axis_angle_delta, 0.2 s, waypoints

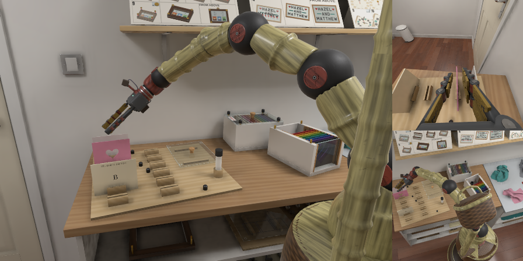R 781 415 173, 13 74 -66, 99 -16 1, 26. Base. Camera -204 584 487, 83 -46 -32, -48 -87 0

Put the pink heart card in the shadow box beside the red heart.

position: -0.2 0.2 -2.0
base: 0.0 0.0 0.0
